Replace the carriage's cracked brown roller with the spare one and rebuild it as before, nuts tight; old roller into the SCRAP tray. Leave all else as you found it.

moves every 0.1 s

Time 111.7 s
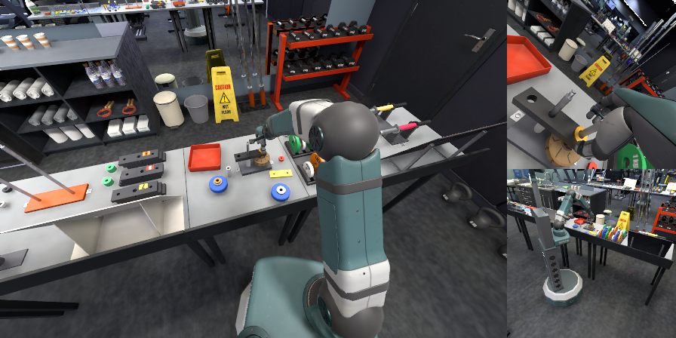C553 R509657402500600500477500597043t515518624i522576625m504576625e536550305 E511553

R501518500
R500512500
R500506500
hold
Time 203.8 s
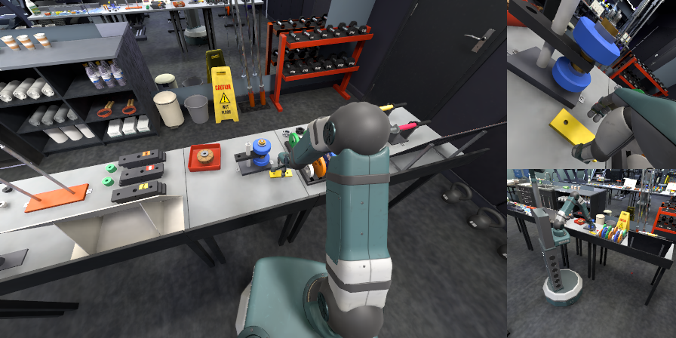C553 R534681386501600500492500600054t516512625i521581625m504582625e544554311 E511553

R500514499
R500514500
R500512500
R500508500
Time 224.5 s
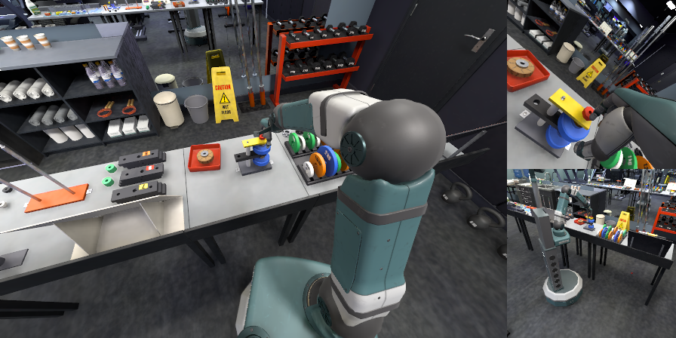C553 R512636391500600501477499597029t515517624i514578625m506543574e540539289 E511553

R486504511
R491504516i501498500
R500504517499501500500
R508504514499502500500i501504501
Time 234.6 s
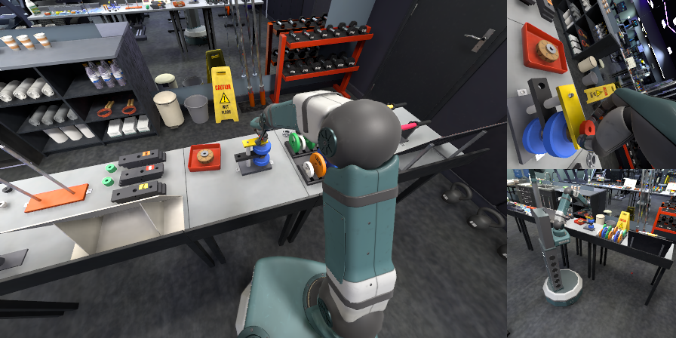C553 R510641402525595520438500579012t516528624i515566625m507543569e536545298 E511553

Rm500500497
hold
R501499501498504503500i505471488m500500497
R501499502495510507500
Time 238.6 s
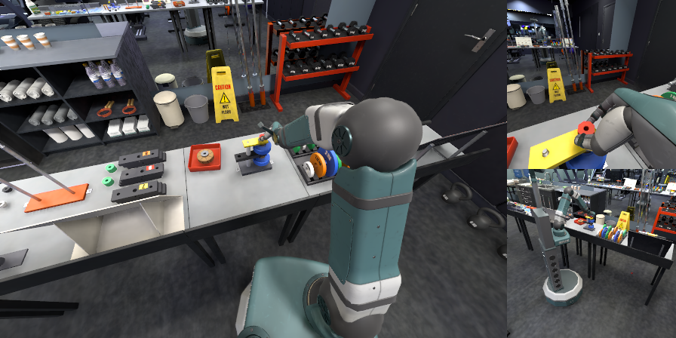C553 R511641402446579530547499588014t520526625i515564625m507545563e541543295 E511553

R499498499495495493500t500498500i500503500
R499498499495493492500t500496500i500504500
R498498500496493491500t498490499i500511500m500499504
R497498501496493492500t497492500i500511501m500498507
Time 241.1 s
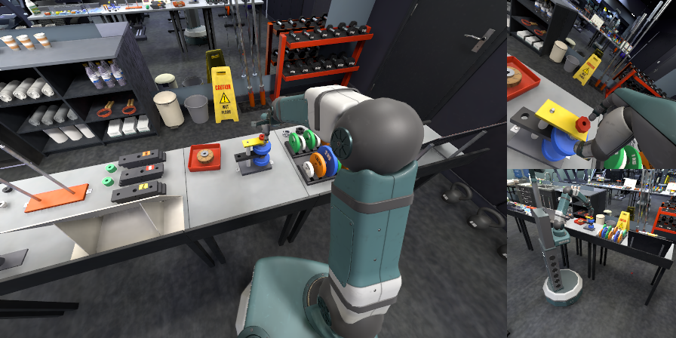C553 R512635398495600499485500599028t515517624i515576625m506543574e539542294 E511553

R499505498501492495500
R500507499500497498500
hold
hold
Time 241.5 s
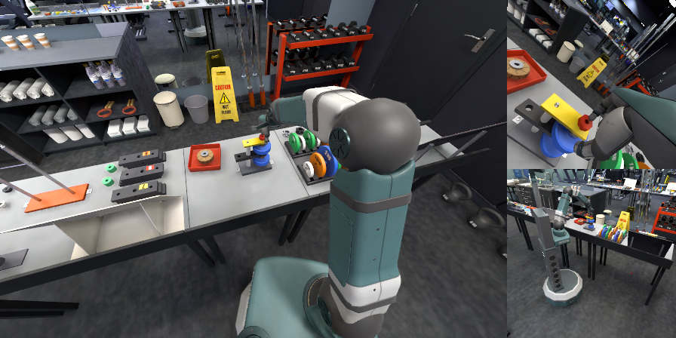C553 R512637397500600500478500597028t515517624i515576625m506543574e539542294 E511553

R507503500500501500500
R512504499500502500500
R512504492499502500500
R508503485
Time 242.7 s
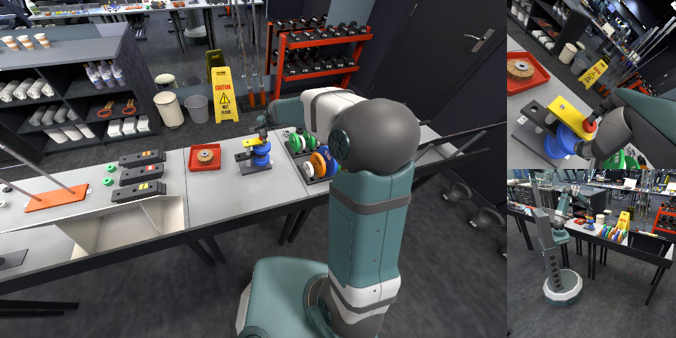C553 R509637397500600501476499597025t515517624i516570625m506543574e538542294 E511553

R514504506499503500500i500506501
R518504497499504500500i499507501
R515504488i499506501
R509504483i499504500
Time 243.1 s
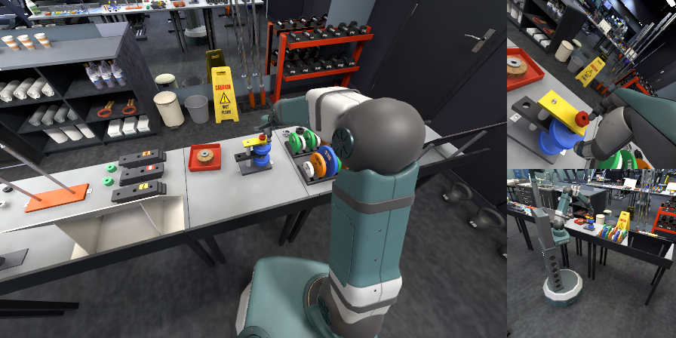C553 R514637396500600501479499598029t515517624i516578626m506543574e540542293 E511553

R501504482499499500500i499501500
R493504485499498500500i499497500
R487504493498498500500i500494500
R485504502498498500500i501493499
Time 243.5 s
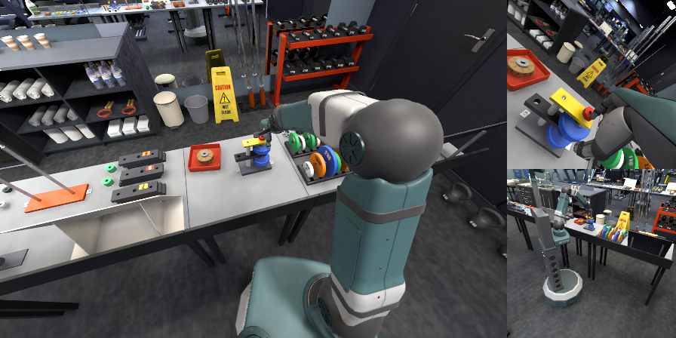C553 R512637391500600501477499597030t515517624i513581626m506543574e540540290 E511553

R487504511498498500500i502493499
R491504516i502495500
R499503516499501500500
R506503513499502500500i501502501
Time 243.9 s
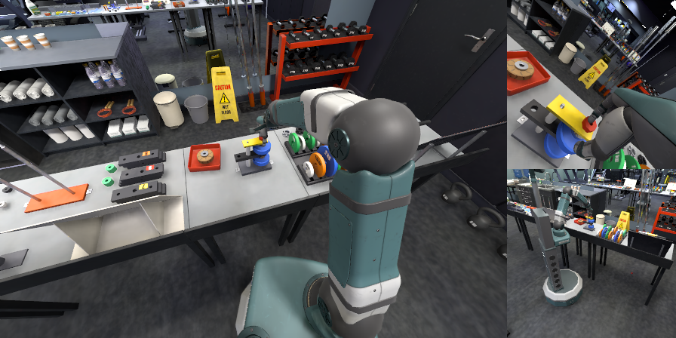C553 R510637397500600501476499597025t515517624i516570624m506543574e538542294 E511553

R511503504499502500500i500506501
R513503496500502500500i499507501
R511499494500502500500i499507501
R506496497i499505501
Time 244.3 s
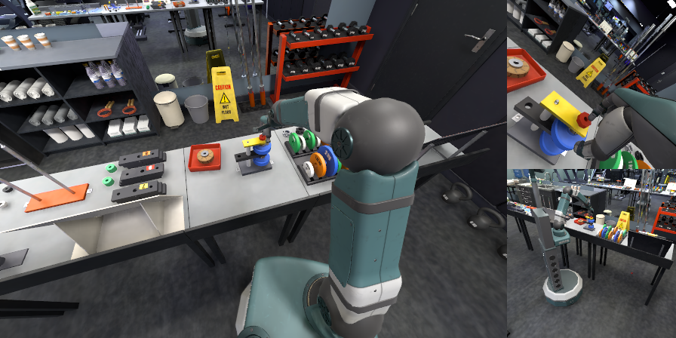C553 R513637397500600501478499598028t515517624i516576625m506543574e540542294 E511553

R502495500i499502500
Ri500499500
hold
Ri500498500
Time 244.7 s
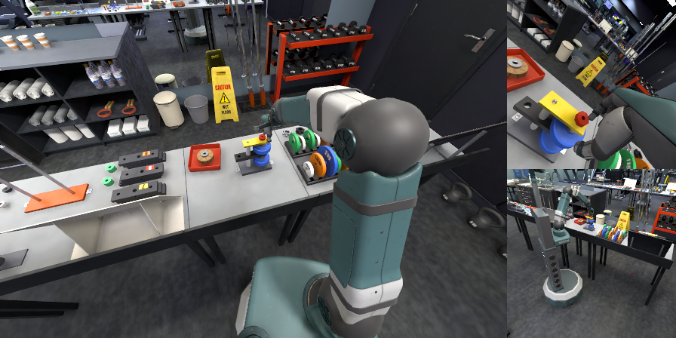C553 R514636396500600500479500598028t515517624i516577626m506543574e540541293 E511553

hold
R497499502500498499500
R495498505500495497500
R495499505501491494500
R496500504503488492500
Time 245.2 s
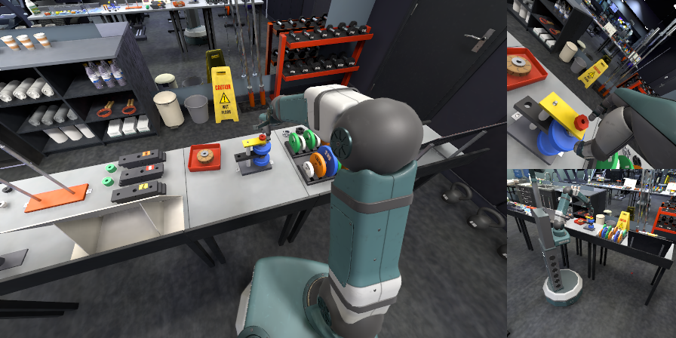C553 R513635398505600501472500596028t515517624i515576626m506543574e539542294 E511553

R496501502503487492500
R496501502504487491500
R496501503504486491500
R497501503505487491500
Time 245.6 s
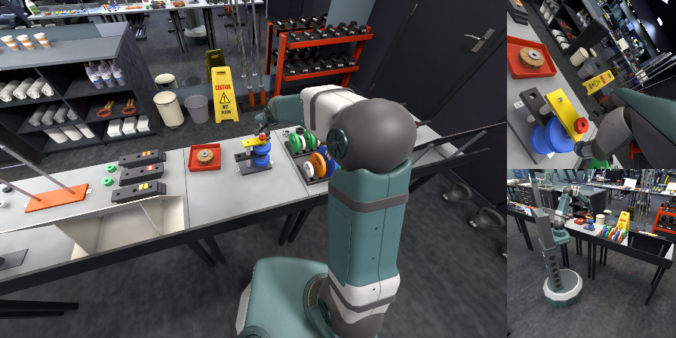C553 R511636399517598509453500589028t515517624i515576626m506543574e538543295 E511553

R497501502505487492500
R497502501505488492500
R496505503504492494500
R496509504502496497500
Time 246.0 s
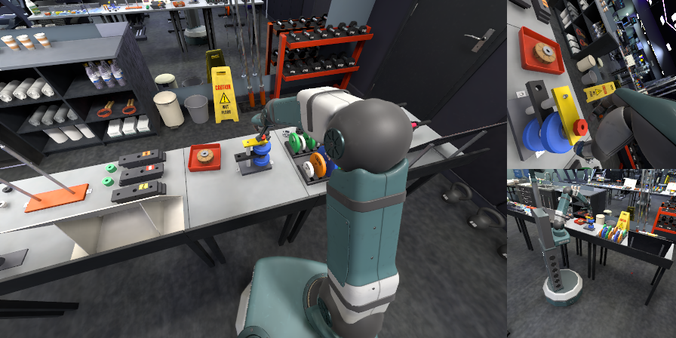C553 R510637401525595519440500580028t515517624i515576626m506543574e537543295 E511553

R497511503501498499500
R499511501
R500507500
hold
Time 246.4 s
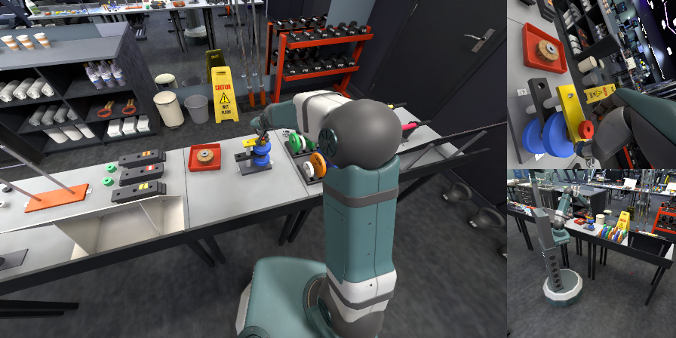C553 R510641402526595520438500579028t515517624i515576626m506543574e536545297 E511553

hold
Rt500505500i500494500
hold
Ri500494500
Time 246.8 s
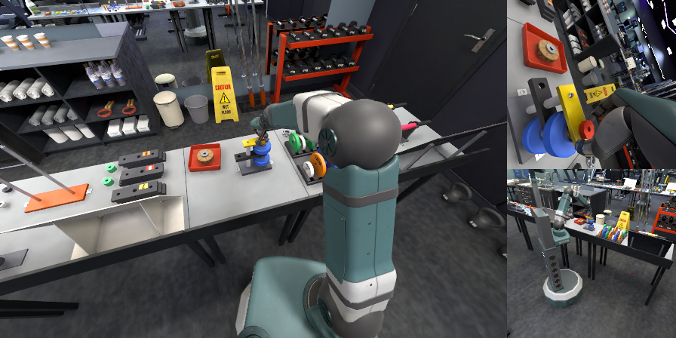C553 R510641402526595520438500579021t515521624i515571626m506543574e536545297 E511553

Rt500504500i500494500
Ri500494500
Rt500504500i500496500
Rt500504500i500499499
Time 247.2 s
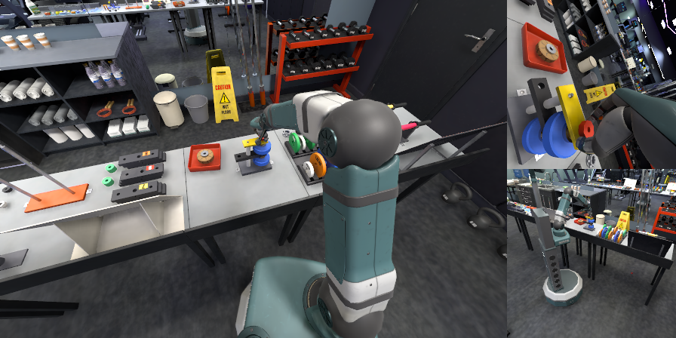C553 R510641402526595520438500579016t516525624i515568626m506543574e536545297 E511553

Rt500504500
Rt500504499i500492498
Rt501515496i502480495m500500498
Rt502525491i504470489m500500497
Rt503529489i506468487m500500497
Rm500500497
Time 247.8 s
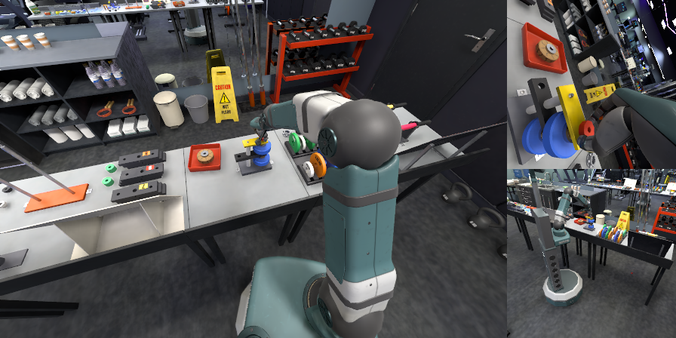C553 R510641402526595520438500579012t515528624i515566625m506543571e536545297 E511553

Rm500500497
Rm500500497
Rm500500497
hold
R501499500499501501500m500500497
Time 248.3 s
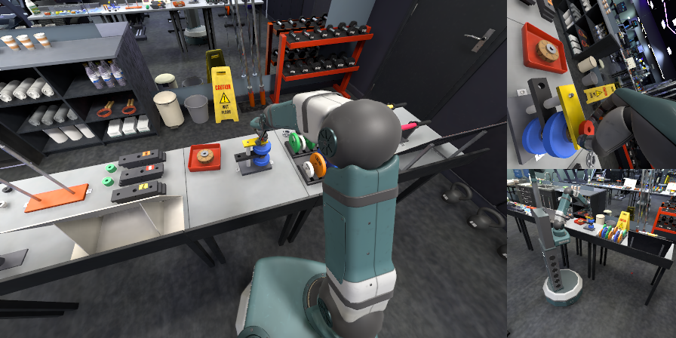C553 R510641402526595520438500579012t516528624i515566625m506543567e536545297 E511553

R501499501497506504500
R502499501495511507500
R502499501494513509500m500501498
R502499501495514509500
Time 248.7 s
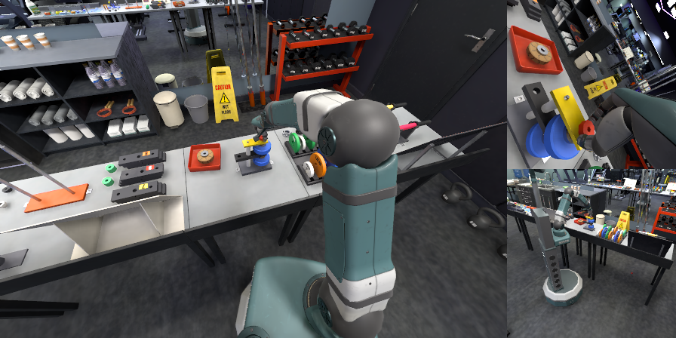C553 R510641402519598511449500586012t516528624i515566625m506544564e537545298 E511553

R502499501496514509500
R502499501496514509500
R502499501496514509500
R502499501497514510500
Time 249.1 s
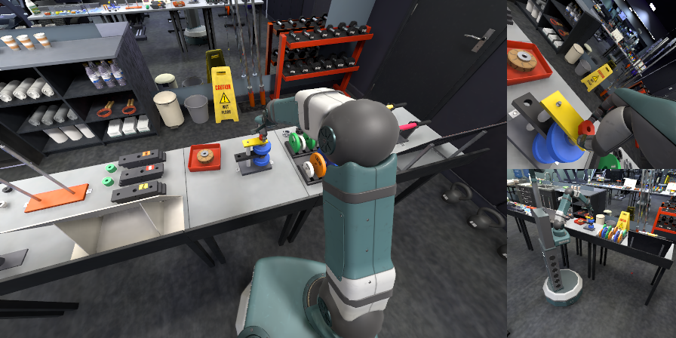C553 R510641402507600502468500595012t516528624i515566625m506544563e537546299 E511553

R503500500498514510500
R503500500498514510500
R503500500498514510500
R503500499499514510500
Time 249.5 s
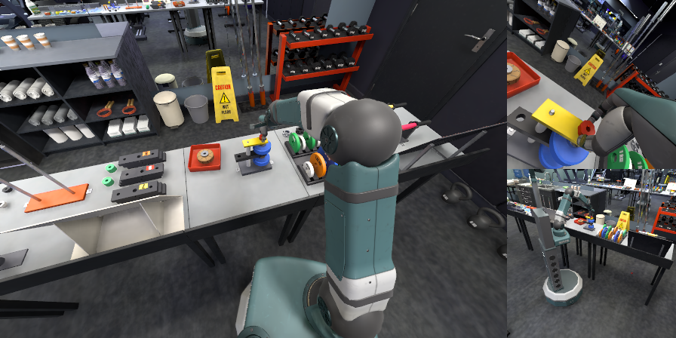C553 R510641402492600499488500599012t516527624i515565625m506544563e538546299 E511553

R502500499499514510500
R502500499500514510500
R503500499501514511500
R503500499501513510500
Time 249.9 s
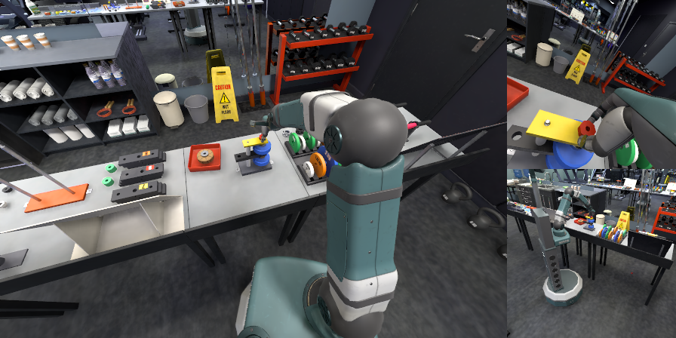C553 R510641402477597502509500600012t514528624i515565625m506544563e539545298 E511553

R502500499500508506500
hold
hold
R502500499501505504500
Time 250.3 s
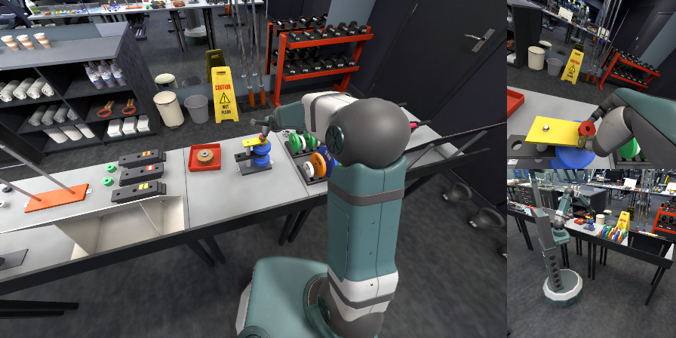C553 R510641402472596504516500599012t513528624i515565625m506544563e539544298 E511553

R503500498502510509500
R503501498503512511500
R503501498503512511500
R504501497504512512500
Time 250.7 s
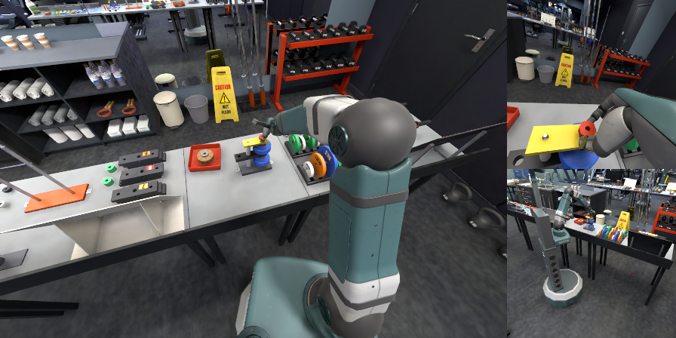C553 R510641402460591513531500595012t512528624i515566625m506544563e540543296 E511553

R504501497505512512500
R503501497504510511500
R503501498504508509500
R503502498504506508500t509528490m500501500
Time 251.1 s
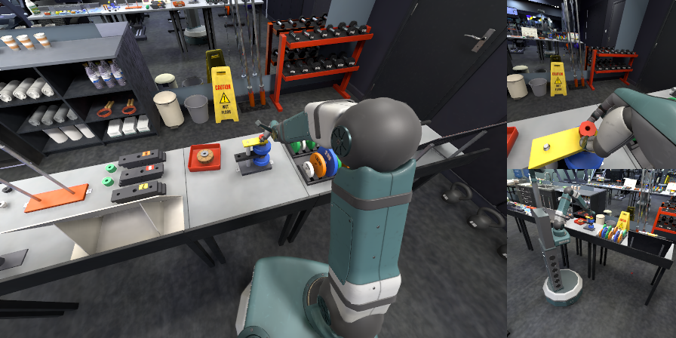C553 R510641402449582525544500590012t511528623i515566626m506544563e540543295 E511553

R503502498504505507500
R502501498502504504500
hold
hold
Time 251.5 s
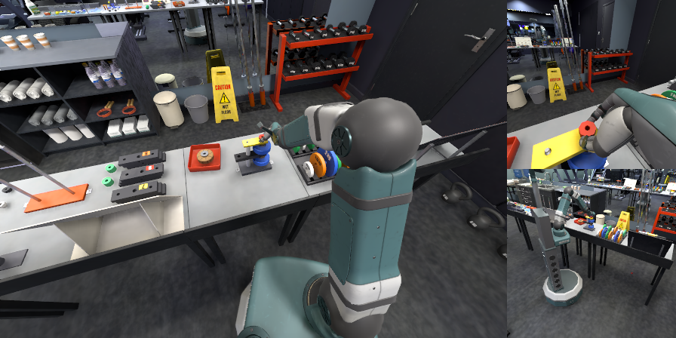C553 R510641401445578530548500588012t511528623i515566626m506545563e540543295 E511553

R502500499499498497500t507522493i504476491
R501499500497496495500t502507498i501491498
R501498500496495493500t500499500i500501500
R501497501496494492500t500497500i500503500
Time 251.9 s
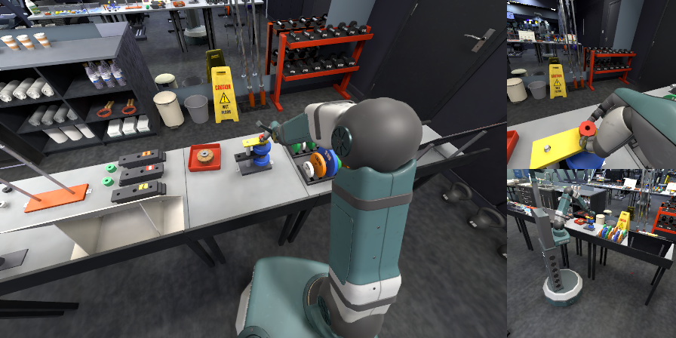C553 R510641401449582525544500590014t511528623i514568626m506545563e540543295 E511553

R500497501496493491500t500495500i500504500
R501498501497493492500t502489500i501509499m500499505
R501499501498496495500t503491501i501507500m500498507
Ri500504500m500498508
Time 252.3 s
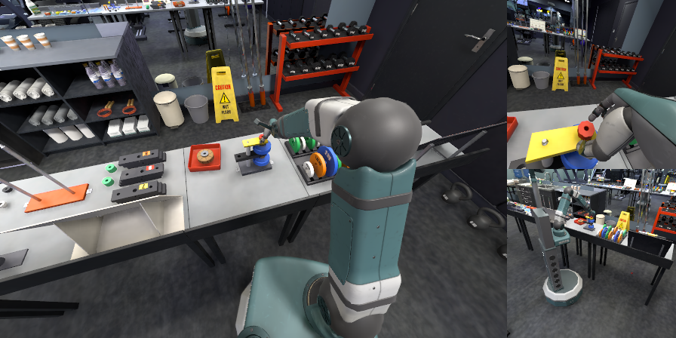C553 R511640402456588517536500593027t513518624i515576625m506544567e540543295 E511553

Rt502499501m500500506
Ri500499500
Rm500500502
R499500500499497497500
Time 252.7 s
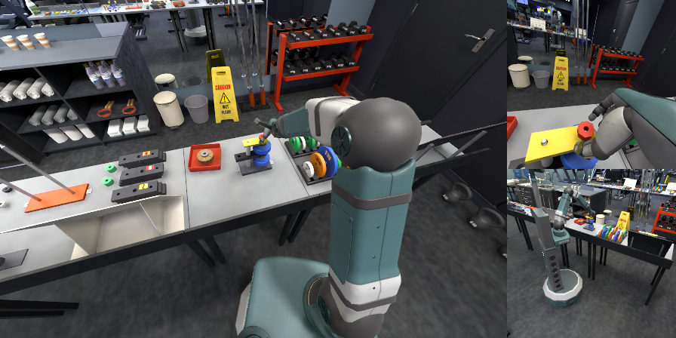C553 R511640402456588517536500593028t515517625i515577626m506544573e540543295 E511553

R499501501498494494500m500500501
R499501501498493493500
R499501501498492493500
R498500501498490491500
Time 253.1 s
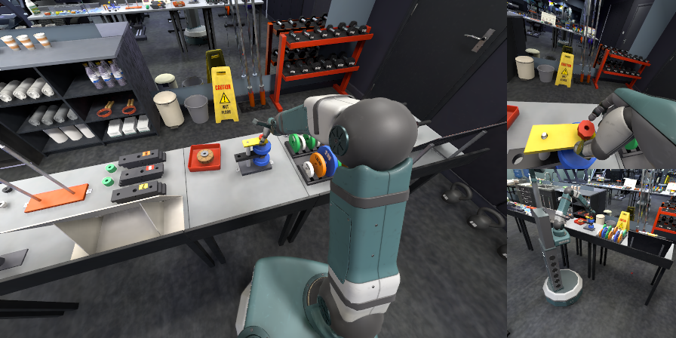C553 R511641402463592510527500596028t515517625i515576626m506543574e540544296 E511553

R498499502497487489500
R498499501498486488500
R498499501499486489500
R498499501499486489500
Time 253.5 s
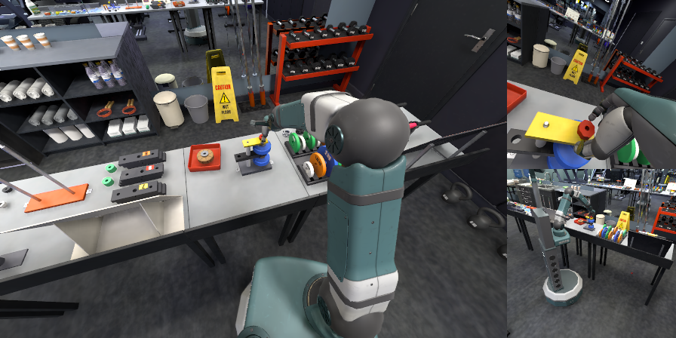C553 R510641402478598502508500600028t515517625i515576626m506543574e539545298 E511553

R498500501500486489500
R498500500500486490500
R497500499501486490500
R497500500501486490500
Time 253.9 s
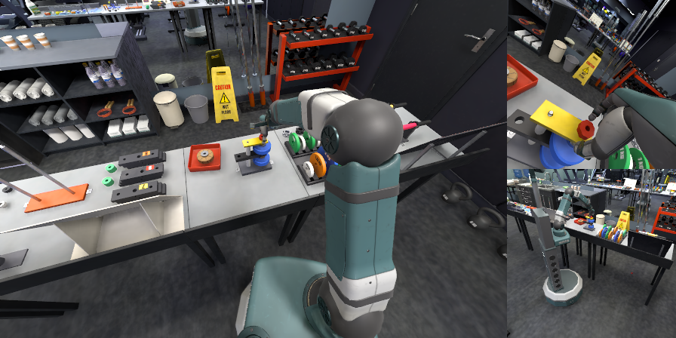C553 R510641402494600499486500599028t515517625i515576626m506543574e538546299 E511553

R498500500502487491500
R499499500501492494500
hold
R500500500500500500500
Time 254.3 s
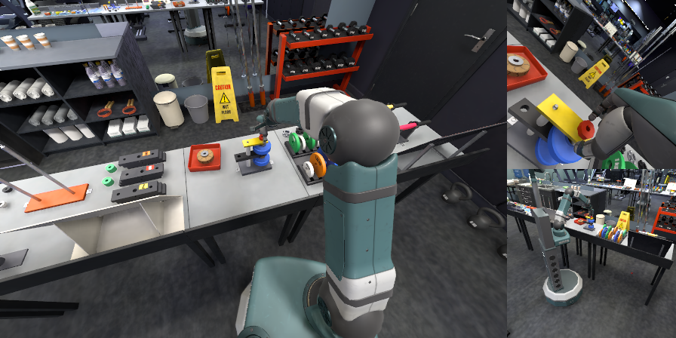C553 R510641402503600500474500597028t515517625i515576626m506543574e537546300 E511553

Rt500506500i500494500
hold
Rt500505500i500494500
Rt500505500i500494500
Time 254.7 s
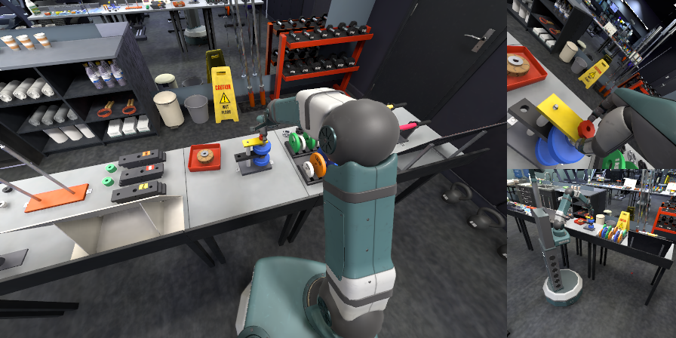C553 R510641402502600501474500597020t515522625i515571626m506543574e537546299 E511553

Rt500505500i500494500
Rt500506500i500493500
Rt500506498i500493498
Rt501517495i502482494m500500498
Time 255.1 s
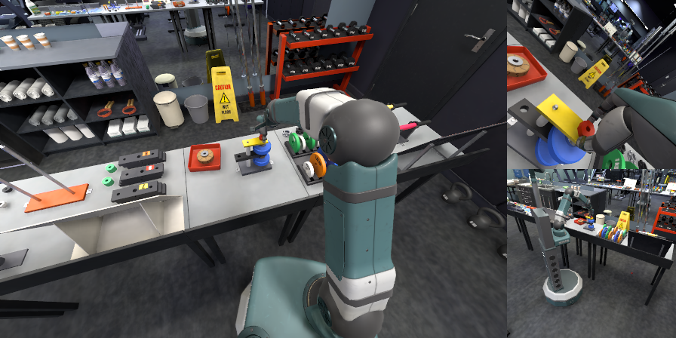C553 R510641402502600501474500597015t515526625i515567626m506544574e537546299 E511553

Rt503528490i505472489m500500497
Rt504531488i506469487m500500497
Rt503527490i504472489m500500497
R499499499t503528490i503471488m500500497
